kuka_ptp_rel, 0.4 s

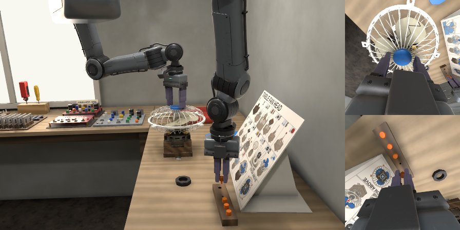R joints 55 72 -120 99 -27 -18 -114, 231 -449 77, 0 0 -100, -68 73 0, 12. L joints 6 0 -54 101 19 -105 48, 320 -52 213, 0 0 -100, 23 -97 0, 64. Torso joints 594. Base. Camera -263 -1033 473, 48 84 -26, 86 -51 -4

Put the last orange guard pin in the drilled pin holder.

R: PTP_REL {A1 -2.12, A2 -1.13, A3 -0.21, A4 -3.37, A5 2.51, A6 1.84, A7 1.17}
R: GRIP(0.1)
L: PTP_REL {A1 -0.34, A2 -0.12, A3 0.05, A4 -0.85, A5 0.02, A6 1.01, A7 -0.13}
